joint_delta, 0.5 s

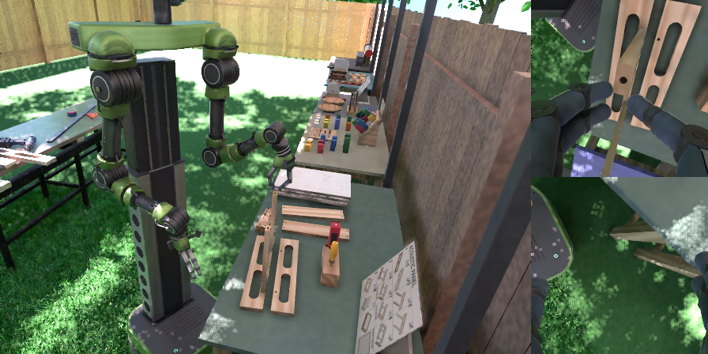R joints -11 -23 107 18 -100 24, 313 -134 910, 33 10 -94, 92 -27 29, 126, tips 0 -75 146, 12 74 147, -12 74 147. L joints 12 -10 137 -9 -99 -153, 379 277 1144, -8 -20 -98, 75 63 -19, 13, tips 0 15 146, 12 -15 146, -12 -14 147. Torso joints 832. Base. Camera 1211 -748 1867, -59 67 -46, 73 68 6

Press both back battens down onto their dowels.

L515495482517511513500t500500500i500500500m500500500 B500500500
